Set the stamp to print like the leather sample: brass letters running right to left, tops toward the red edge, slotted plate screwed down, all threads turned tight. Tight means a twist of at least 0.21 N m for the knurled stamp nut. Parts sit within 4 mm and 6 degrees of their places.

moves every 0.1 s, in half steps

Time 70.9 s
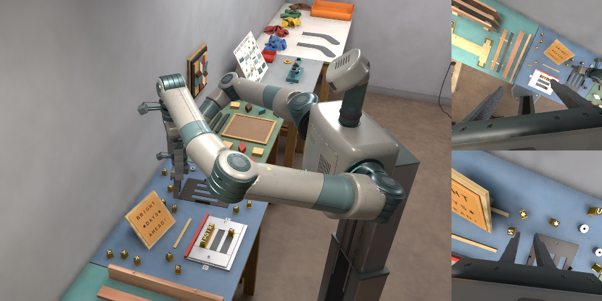C534 R450824635493600501518500598036e513710677 L463705527500600500475500597128e505658455

R455510615497566488500e481508485
R464508590497552490500
R478504557498534494500
R488500531500520498500
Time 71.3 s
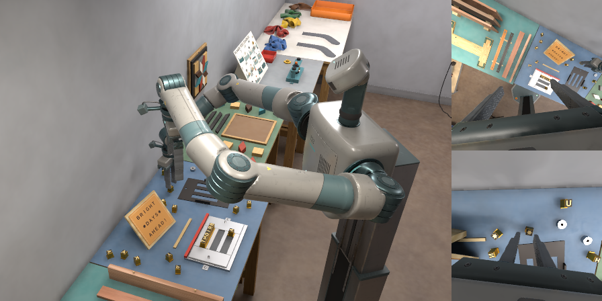C534 R443826652500600500550500587036e511711675 L463705527500600500475500597128e505658455

R495498512
hold
hold
hold
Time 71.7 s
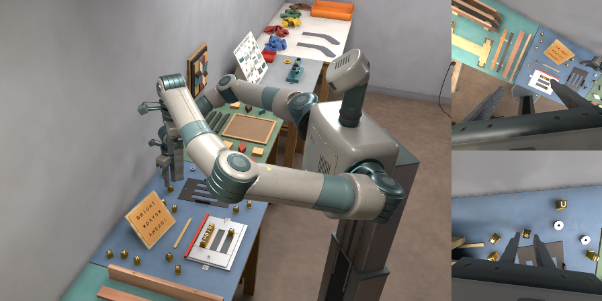C534 R442826654500600500553500585036e511711675 L463705527500600500475500597128e505658455

hold
hold
R502512498
R502528498
R502538498
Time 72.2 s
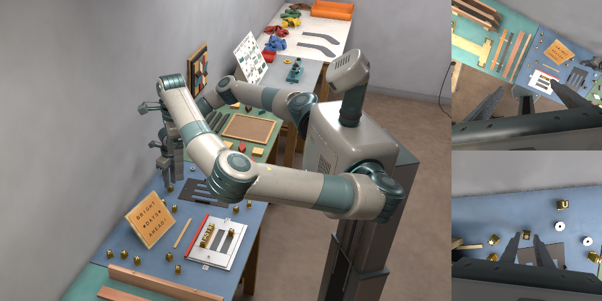C534 R442829654500600500553500585036e510713674 L463705527500600500475500597128e505658455

R502536498
R504524500500502500500
R504510498500502500464
hold
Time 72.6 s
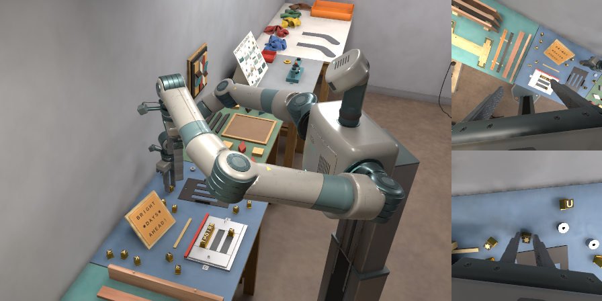C534 R442834654500600500553500585021e509715672 L463705527500600500475500597128e505658455

hold
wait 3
R502494498
R502476498
R502456498
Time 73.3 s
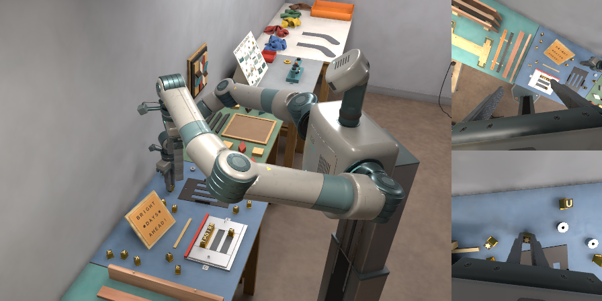C534 R442832654500600500554500584019e509715672 L463705527500600500475500597128e505658455

R504438494
R511432487500506500500
R528440470500516500500
R545452447500528500500
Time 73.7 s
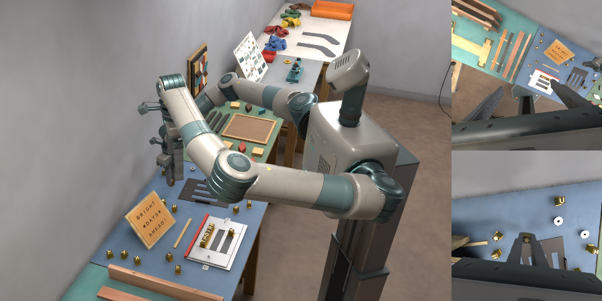C534 R444822651500600500558500581019e512710676 L463705527500600500475500597128e505658455

R571468416500544500500
R591478392500556500500
R606484373498566500500e508492506
R615490365498572500500e502504500
